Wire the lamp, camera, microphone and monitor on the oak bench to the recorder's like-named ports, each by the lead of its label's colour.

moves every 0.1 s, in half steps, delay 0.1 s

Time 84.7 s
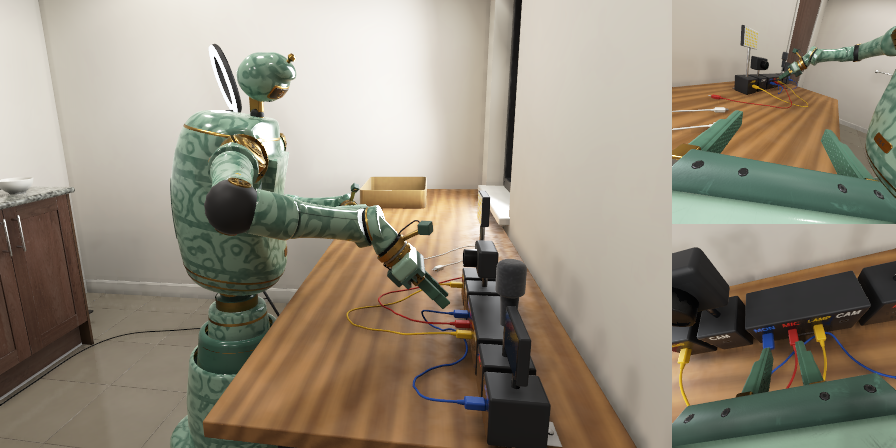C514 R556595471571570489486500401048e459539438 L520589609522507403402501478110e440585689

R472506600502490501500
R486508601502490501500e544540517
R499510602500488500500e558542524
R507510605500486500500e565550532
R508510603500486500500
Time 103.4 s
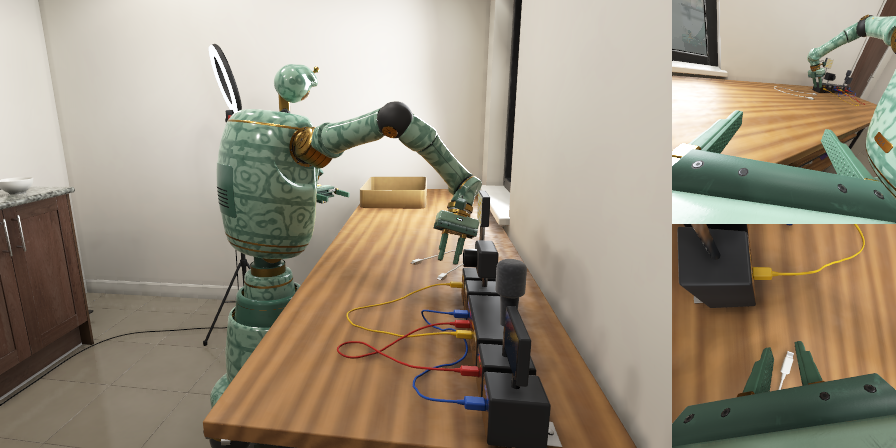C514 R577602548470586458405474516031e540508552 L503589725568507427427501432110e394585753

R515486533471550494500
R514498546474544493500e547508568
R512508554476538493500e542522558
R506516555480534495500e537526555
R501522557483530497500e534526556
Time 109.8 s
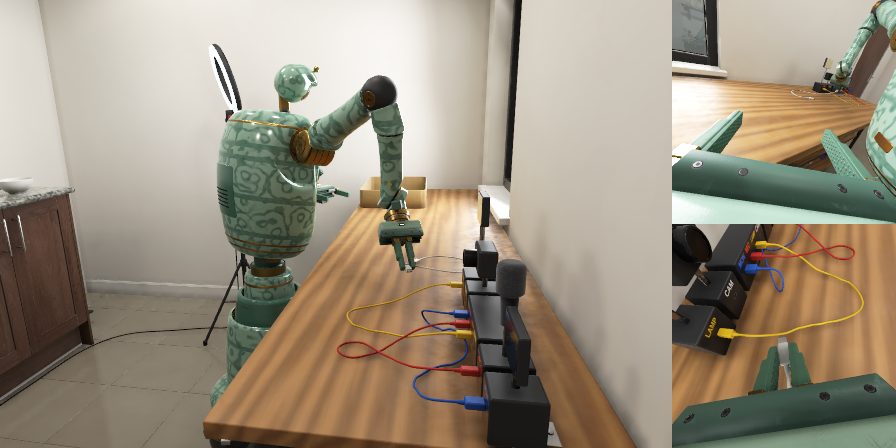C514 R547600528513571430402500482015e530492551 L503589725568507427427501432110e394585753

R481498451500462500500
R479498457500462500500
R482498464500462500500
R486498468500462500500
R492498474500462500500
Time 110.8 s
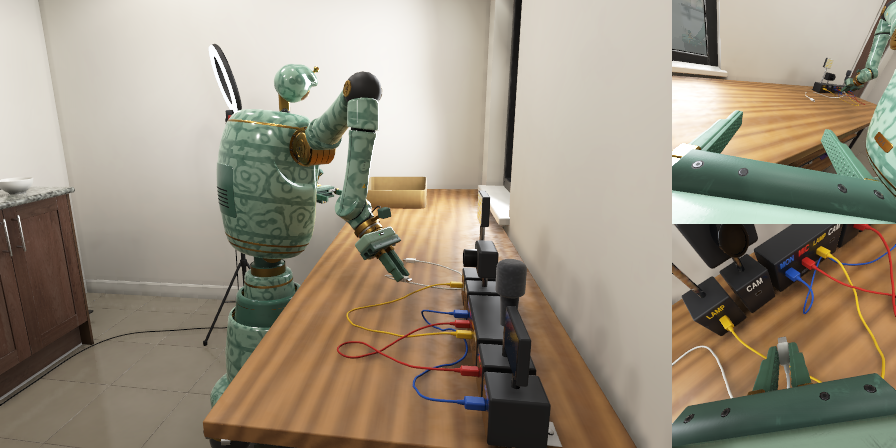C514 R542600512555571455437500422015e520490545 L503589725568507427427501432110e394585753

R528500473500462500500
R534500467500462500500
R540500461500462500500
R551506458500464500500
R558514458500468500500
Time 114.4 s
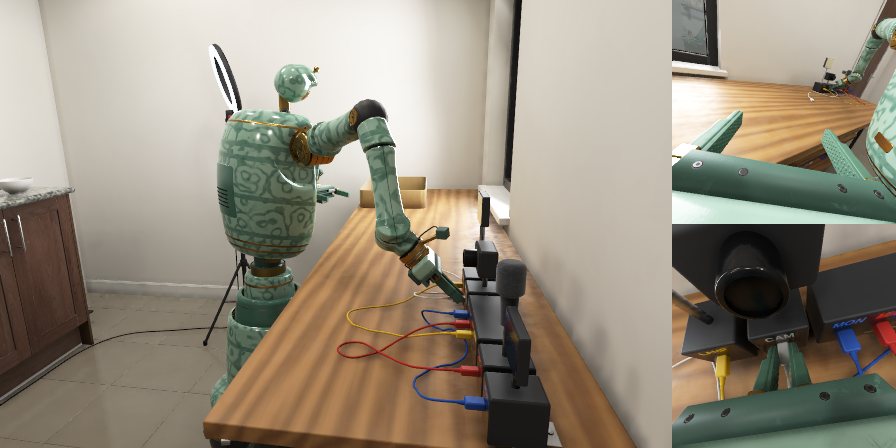C514 R572607496570571487482501402015e523506539 L503589724568507427427501432110e394585753

hold
R499498502501500498516
R502498501
hold
hold
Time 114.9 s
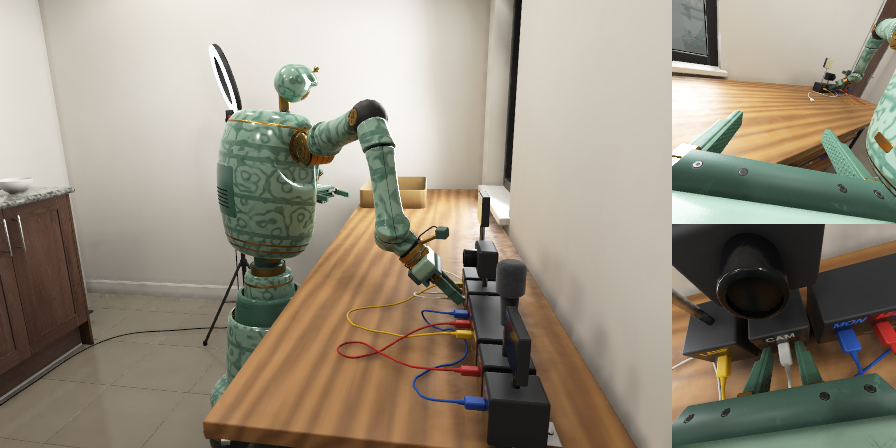C514 R572607496570570487481501402031e522506539 L503589725568507427427501432110e394585753

hold
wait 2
R490486501
R479472504
R471458506
R466452505
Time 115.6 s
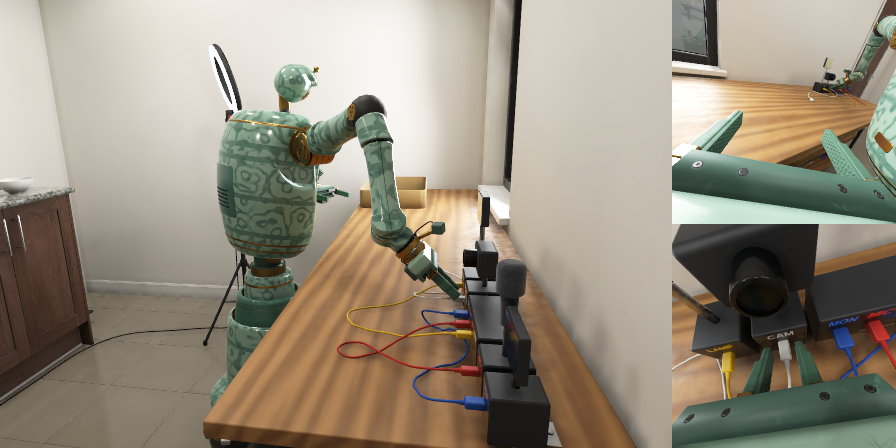C514 R569603497570570487481501402031e522504539 L503589725568507427427501432110e394585753

R471458506
R476468504
R487482502
hold
R500500500
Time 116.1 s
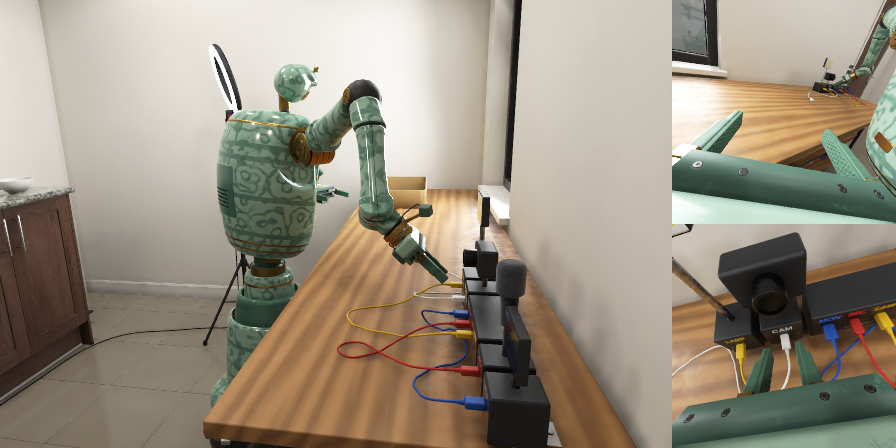C514 R563595498570570487481501402031e519495542 L503589725568507427427501432110e394585753

hold
hold
B497496500
B491489500
B484482500
B479476500
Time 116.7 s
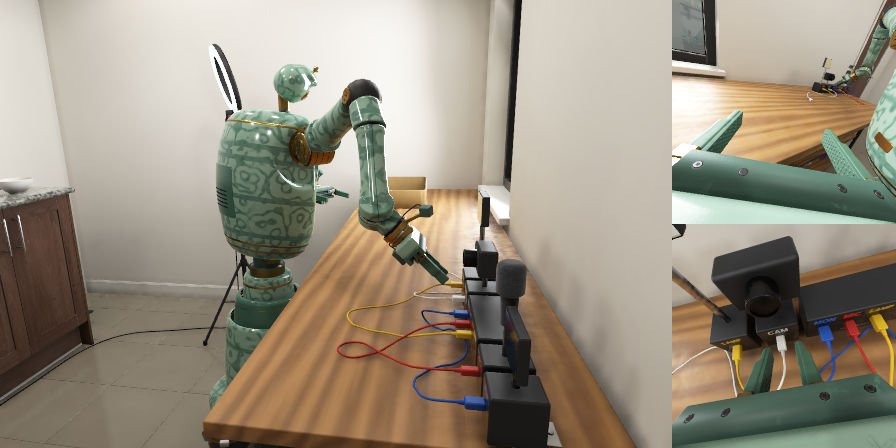C514 R562595494570570487481501402031e519495539 L502590721568507427427501432110e394585750

B476472500
B474470501
B475470501
B478474500
B482479500
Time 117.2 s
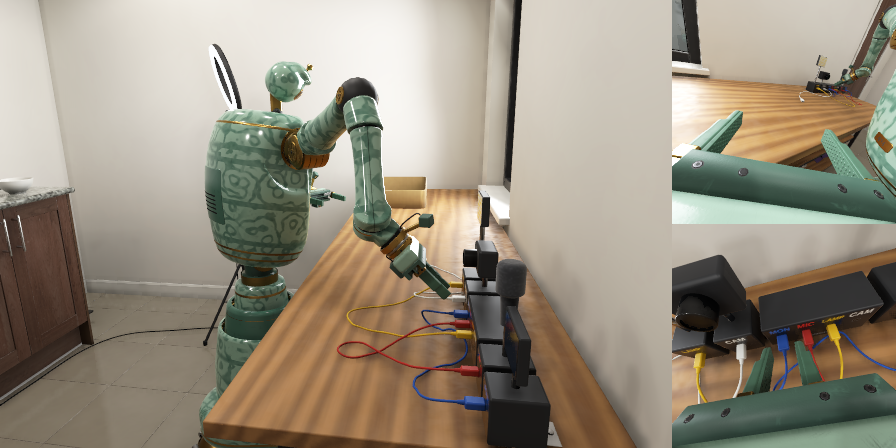C514 R559595474570570488481501402031e515495521 L498589701568507427427501432110e390585731

B488486500
B495493500
hold
hold
hold
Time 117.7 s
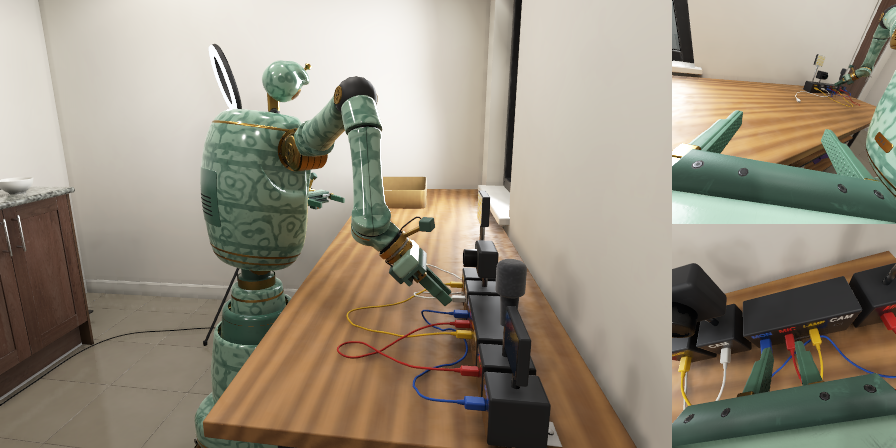C514 R558595468570570488482501402031e514495512 L497590695568507427427501432110e388585723

hold
hold
hold
hold
hold
R505500519500490500537
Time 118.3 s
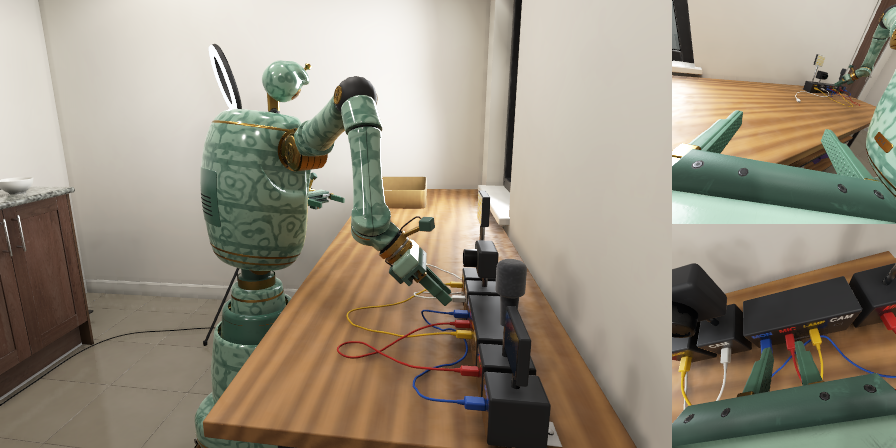C514 R558595468570570488481501402031e514495512 L497589695568507427427501432110e388585723

R510502541500480500500
R515502560500472500500
R518504574500466500500
R518504579500462500500
R517502580500462500500
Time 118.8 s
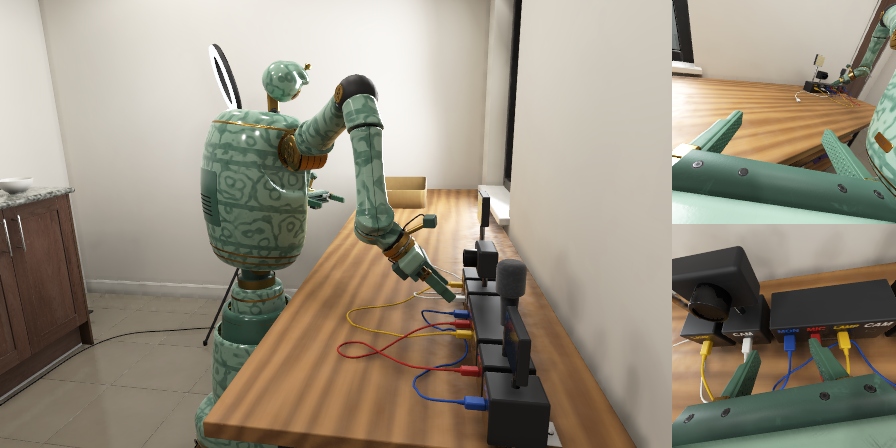C514 R561596480571570501501501400068e515493513 L497589695568507427427501432110e388585723

R515502579502462501500
R515504579502462501500
R513504578500462500500
R510504576500462500500
R508504575502462501500
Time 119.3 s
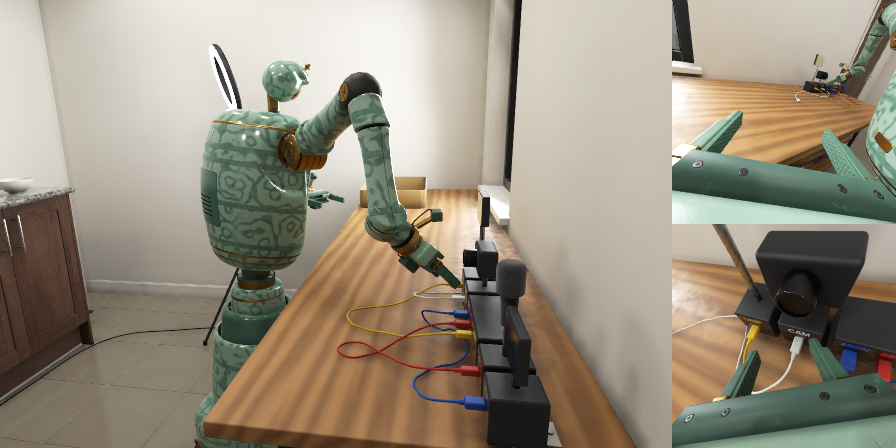C514 R565597501566570525535500406068e517492516 L497589695568507427427501432110e388585723

R507504577502462501500
R506502576500462500500
R503502572500462500500
R501504571502462501500
R503504569502464501500
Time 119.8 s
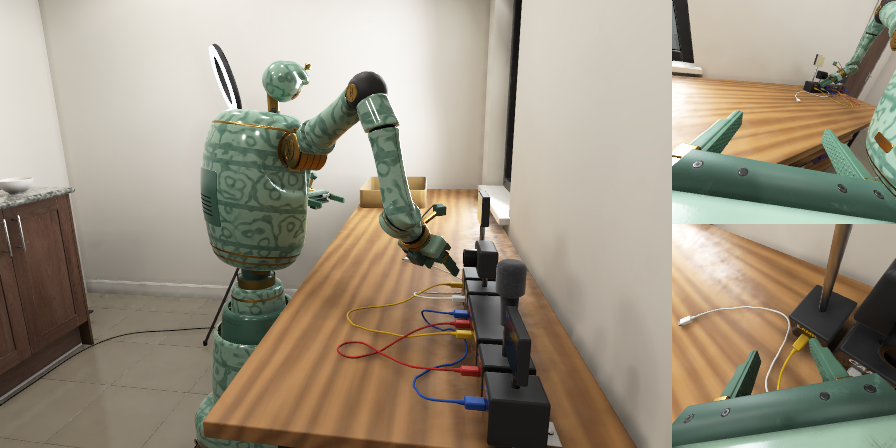C514 R567598522553571547566500425068e521492518 L497589695568507427427501432110e388585723

R500502570500462500500
R499502567500462500500
R497504566502462501500
R497504563502462501500
R495502562500464500500
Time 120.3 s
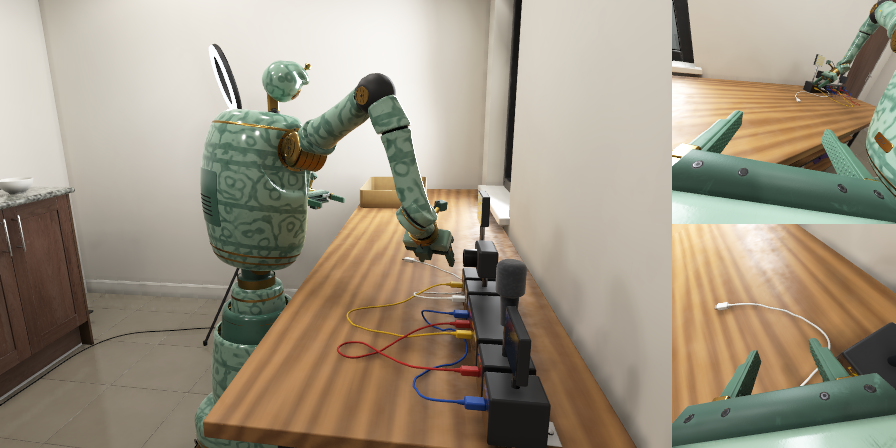C514 R567599540534571562588501452068e526493522 L497589695568507427427501432110e388585723

R496502561500464500500
R495502558500462500500
R494502557500462500500
R495500555502464501500
R494500552502464501500
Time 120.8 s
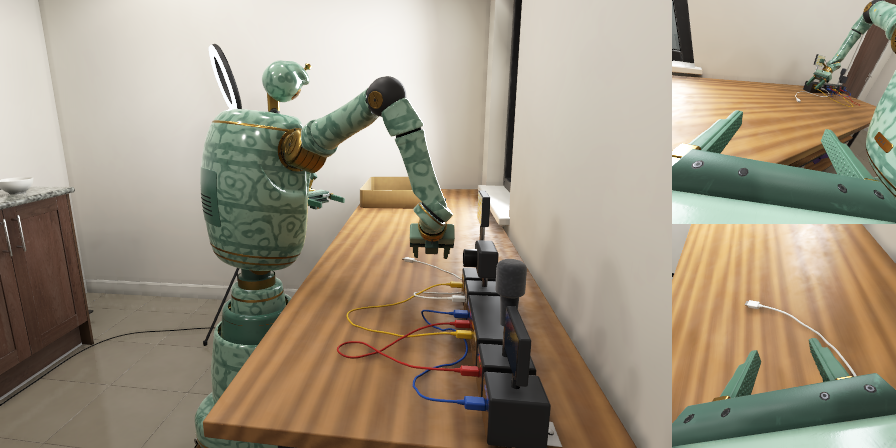C514 R566600557510571570599501485068e533494527 L497589695568507427427501432110e388585723

R494500552500462500500
R493500550501462498500
R494500548500462500500
R494500545500464500500
R495502544500464500500
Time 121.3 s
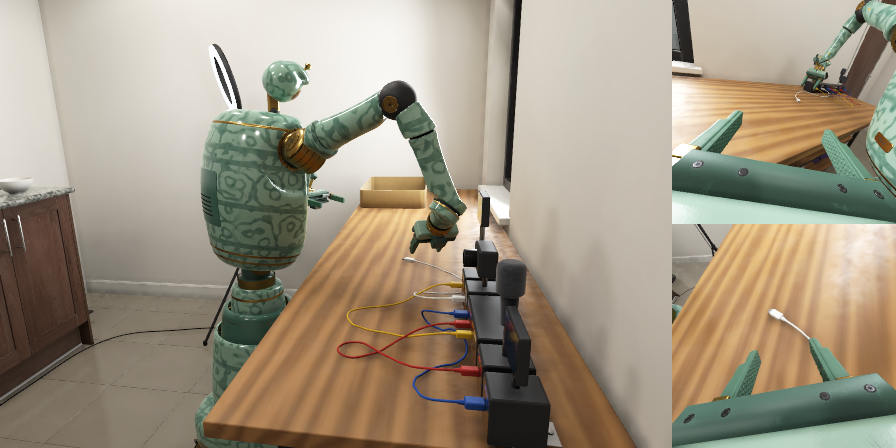C514 R564600571485571569598501520068e541496535 L497589695568507427427501432110e388585723

R496502542500464500500
R497504540500462500500
R497504540502462501500
R498506538503464499500
R499506537501464498500
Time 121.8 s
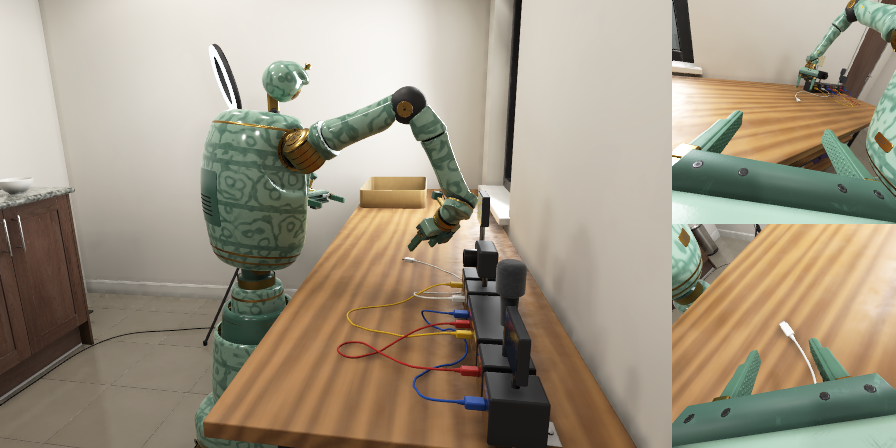C514 R563601582462571560585501553068e548500547 L497589695568507427427501432110e388585723

R497508536500462500500
R494514536500464500500
R489526533500474500500
R484534526500484500500
R486526515
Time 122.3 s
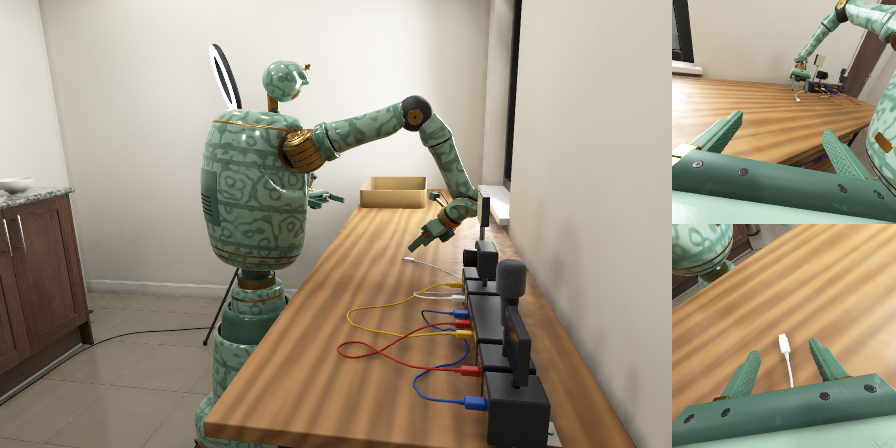C514 R562605592445570545564501577068e555505560 L497590695568507427427501432110e388585723

R493514508
hold
R498500499
hold
hold
hold
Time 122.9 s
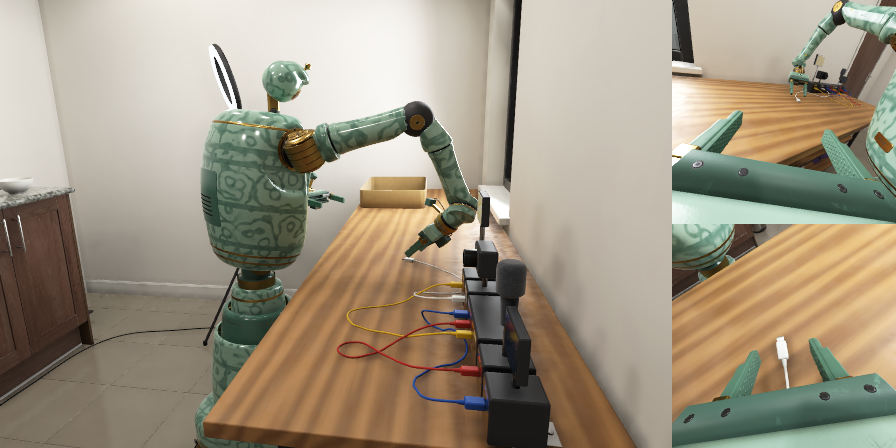C514 R560609594444570544562501579068e556508563 L497589695568507427427501432110e388585723

hold
hold
R499500497
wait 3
R486510503501498498466
R475522506
R479528504
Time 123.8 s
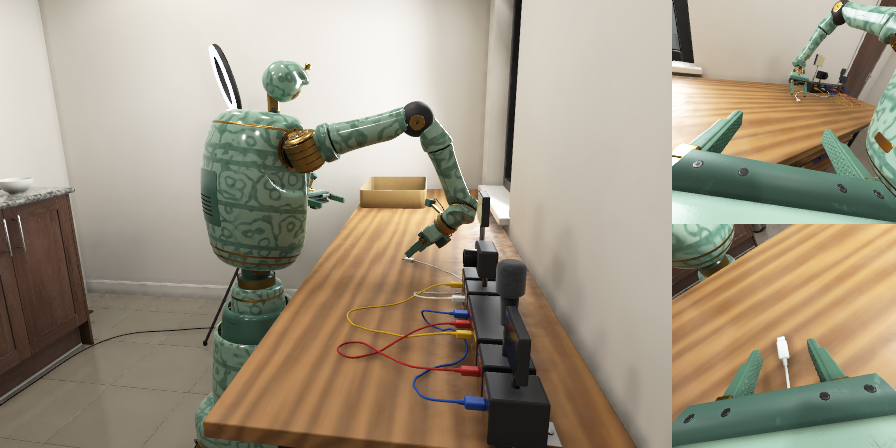C514 R559610594444571544562500579047e556508563 L497589695568507427427501432110e388585723

R490526501
R497520501
R498512499
R500506500
hold
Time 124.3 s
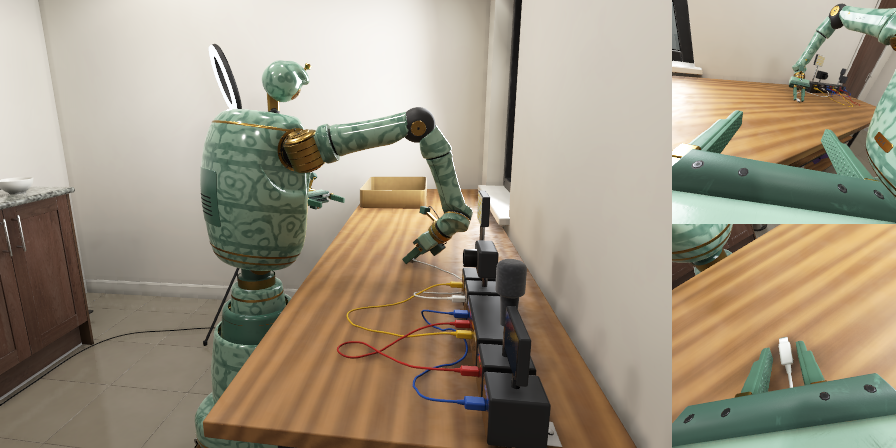C514 R556616594444570544561500579034e557512563 L497589695568507427427501432110e388585723

hold
R499504502498502499500
R499500502498502499485
R499500502500502500500
hold
hold
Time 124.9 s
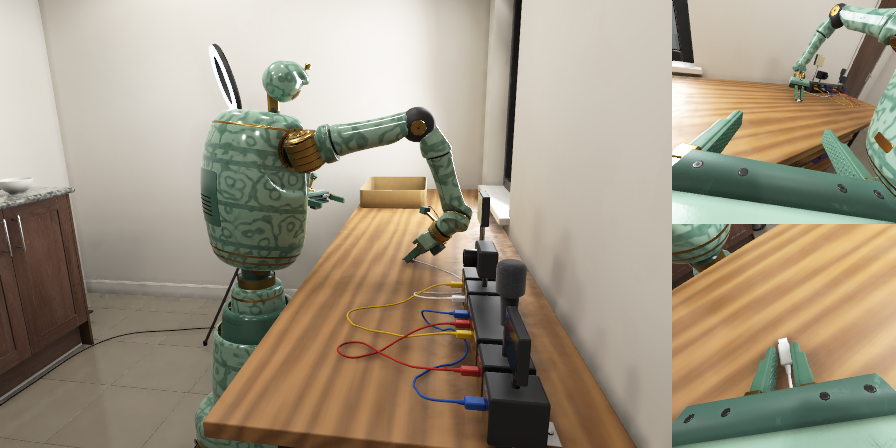C514 R557616595444571544562500578019e557512563 L497590695568507427427501432110e388585723

R499500502500500500481
hold
R500496500
R500474500500506500500
R500448493500512500500
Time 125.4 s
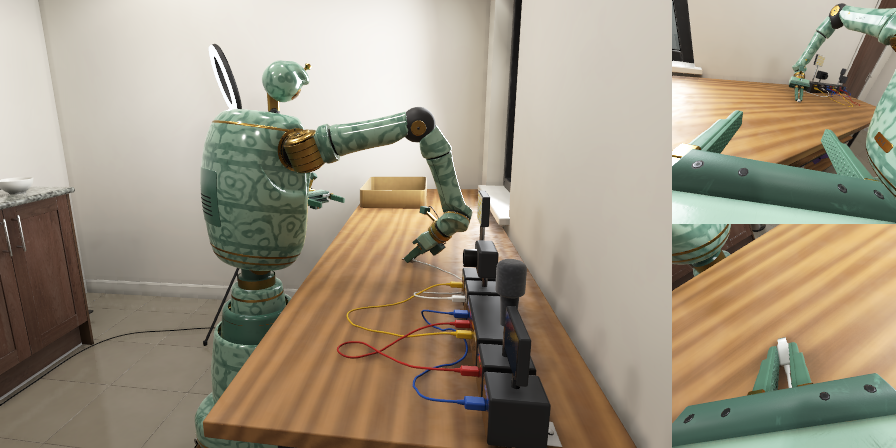C514 R557615595444570544562500578015e557512563 L497589695568507427427501432110e388585723

R499442471498524499500
R495452446500532500500
R493468430502536501500
R493480423500538500500
R494488421500538500500
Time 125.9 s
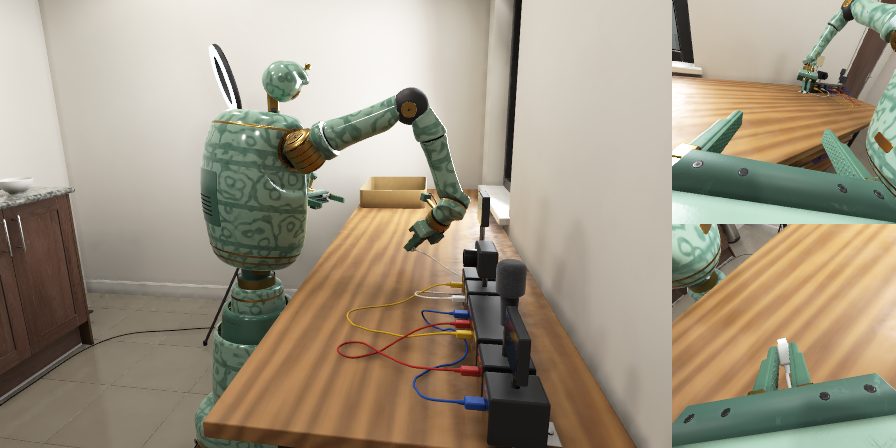C514 R556603585457571556579500562015e549499550 L497589695568507427427501432110e388585723

R493492423500538500500
R493494423499538502500
R494494424499538502500
R495496427500538500500
R495496427500538500500
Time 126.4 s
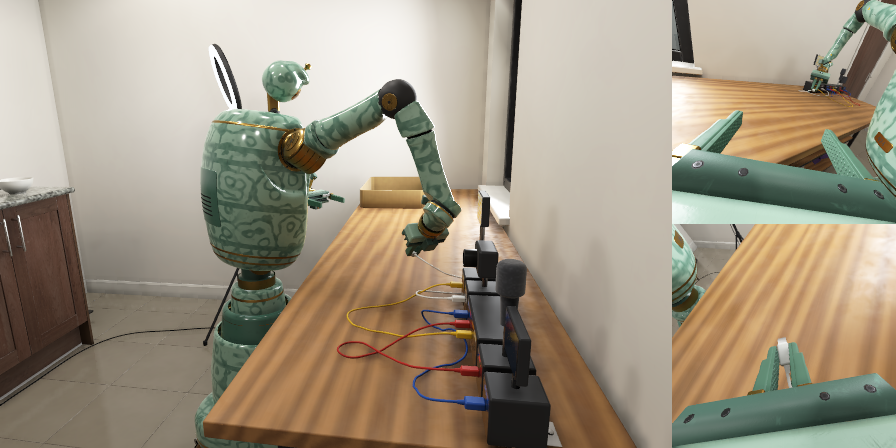C514 R554601564479571568596500529015e539495533 L497589695568507427427501432110e388585723

R495498427500538500500
R495498427498538499500
R497498428498536499500
R496498425500538500500
R496500425500538500500
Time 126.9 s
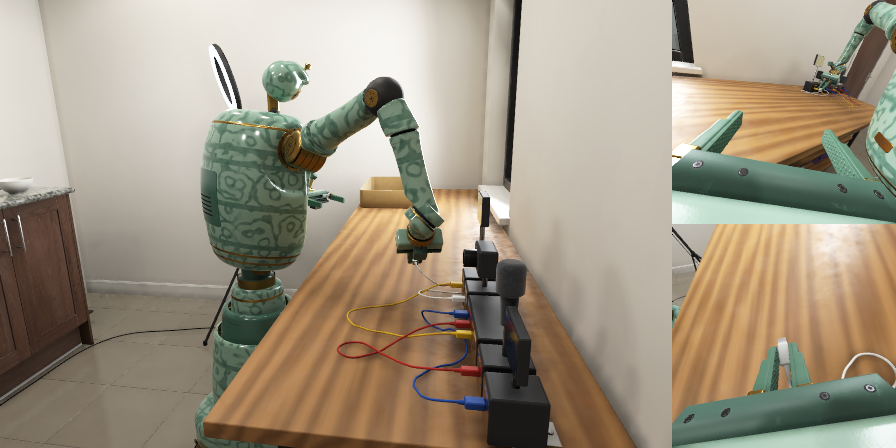C514 R553600544504571571600500494015e530494524 L497589695568507427427501432110e388585723

R495500427500538500500
R496498425500538500500
R496498425498538499500
R494500424498540499500
R495500422500540500500
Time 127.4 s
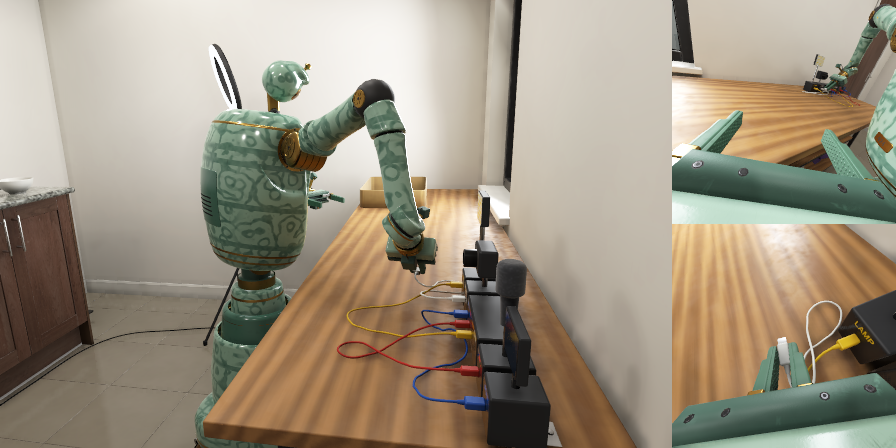C514 R552600524529571565591500459015e524496518 L497589695568507427427501432110e388585723

R495500422500538500500
R494500424500538500500
R494500421498538499500
R494500421498538499500
R492502420500540500500
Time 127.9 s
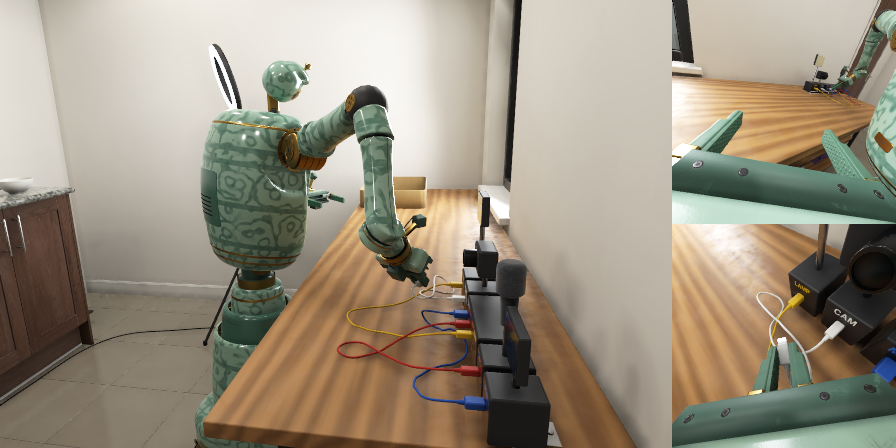C514 R551600503550570551571500430015e520500513 L497589695568507427427501432110e388585723

R492500420500540500500
R494500421498538499500
R492500420498538499500
R491502422498538499500
R492502420498540499500
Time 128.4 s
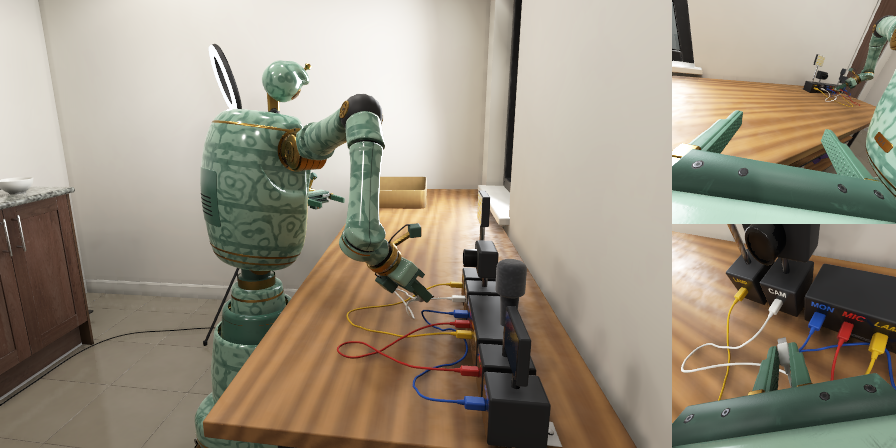C514 R549601482564570530542500409015e517504509 L497589695568507427427501432110e388585723

R490502419500540500500
R490502419500540500500
R490504419497540501500
R493506419497540501500
R500510418500538500500
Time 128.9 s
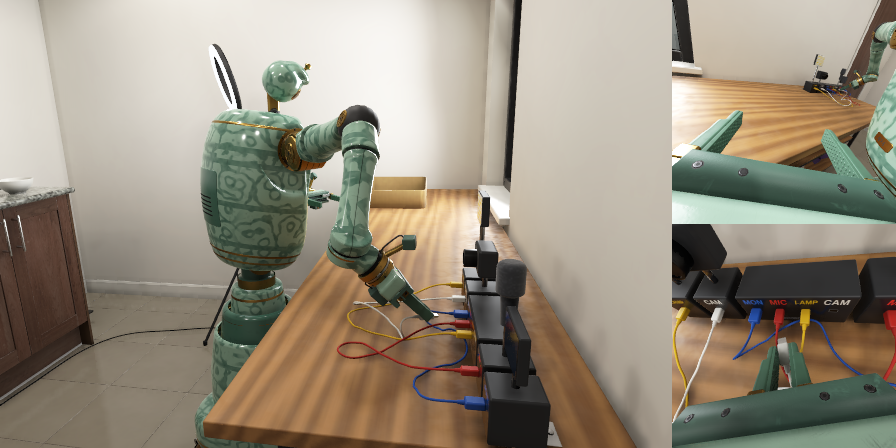C514 R546602460571571505507500400015e515510507 L497589695568507427427501432110e388585723

R511516420500536500500
R528526442498526499500
R540530468497514501500
R536520487
R525508494
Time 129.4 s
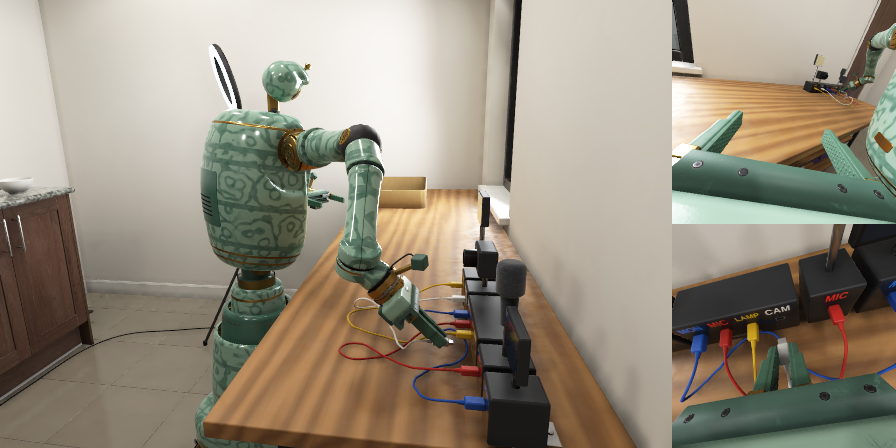C514 R551607444570571487482500402015e516521506 L497589695568507427427501432110e388585723

R514500497
R508500498
hold
R502500501
hold
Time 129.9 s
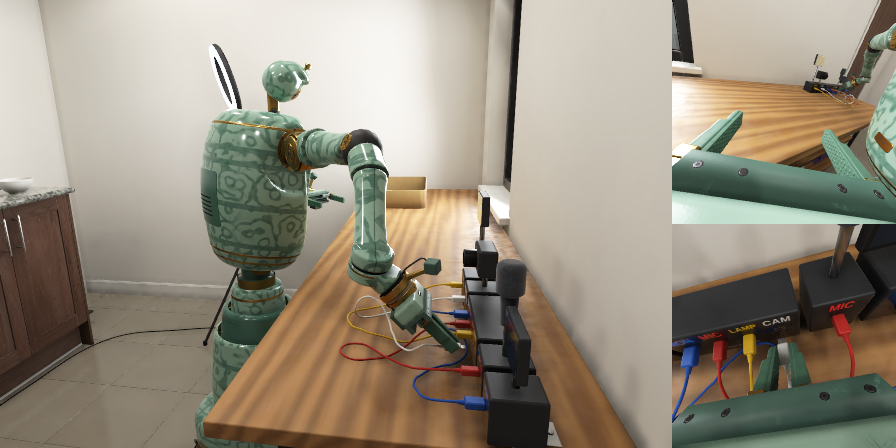C514 R556608443569571487481500402015e517522506 L497589695568507427427501432110e388585723

hold
hold
R508498498501500498500
R514494497502500497500
R515496498
R513498498
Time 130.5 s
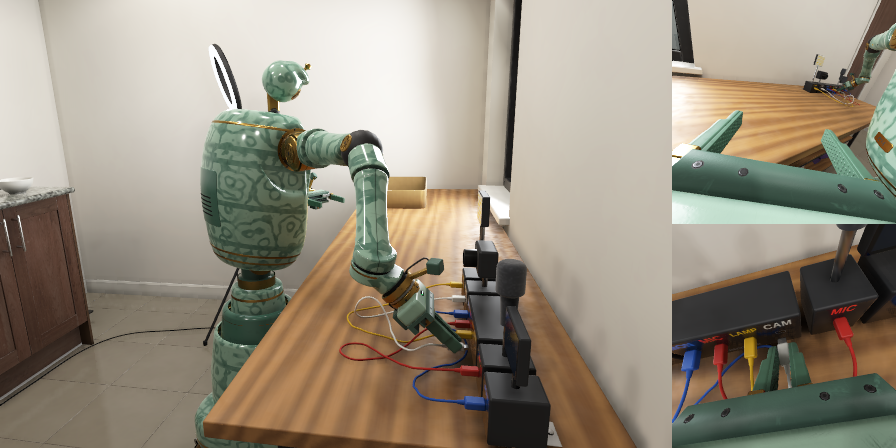C514 R557608442570570487481501402015e517523506 L497589695568507427427501432110e388585723

R511498497
R511498497
R511500497
R513500498
R511500497
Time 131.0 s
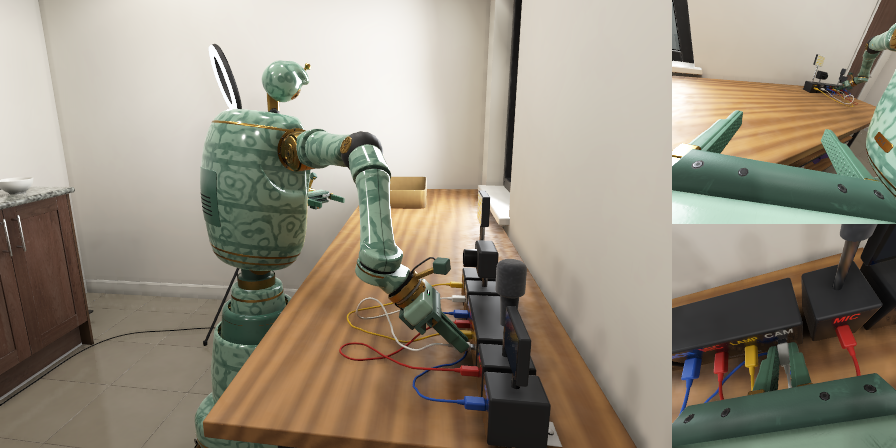C514 R560607442570570487481501402015e517524506 L497589695568507427427501432110e388585723

hold
hold
R516502496
R522502495
R522504495
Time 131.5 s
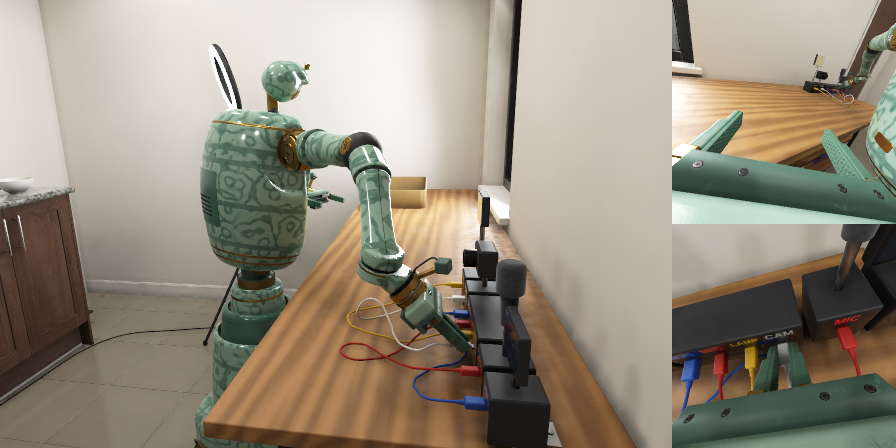C514 R560607442570571488481501402015e517524506 L497589695568507427427501432110e388585723

hold
hold
hold
R505502499
R498500499
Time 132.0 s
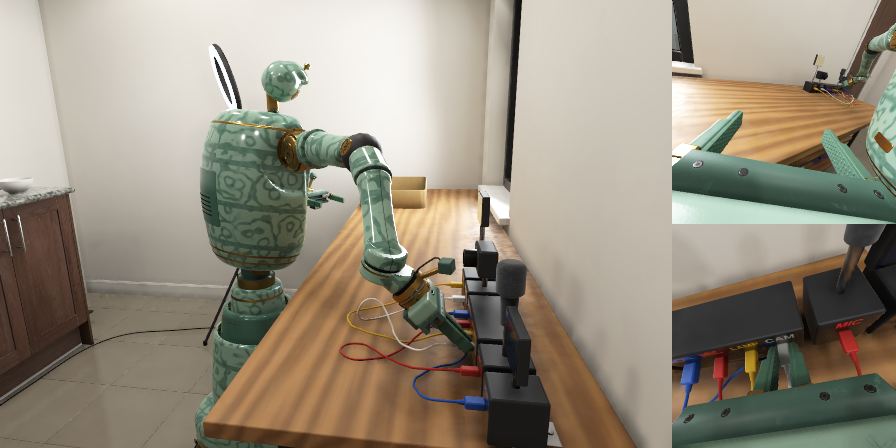C514 R561607442570571487481501402015e517525506 L497589695568507427427501432110e388585723

R497500501
hold
hold
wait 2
R497500501
R495500501
